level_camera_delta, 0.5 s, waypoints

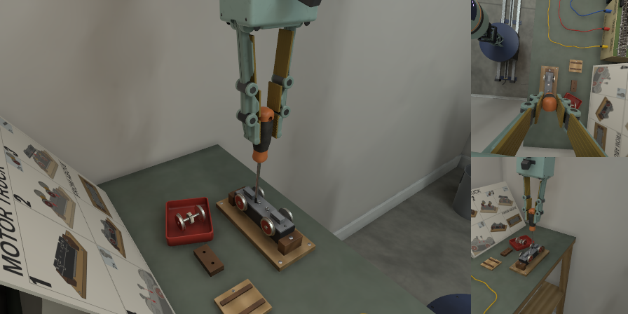R 47 250 493, 0 100 -5, -85 -2 -53, 32. Camera 477, 0 54 84, 100 0 0

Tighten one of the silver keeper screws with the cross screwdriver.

R501500500501593499468
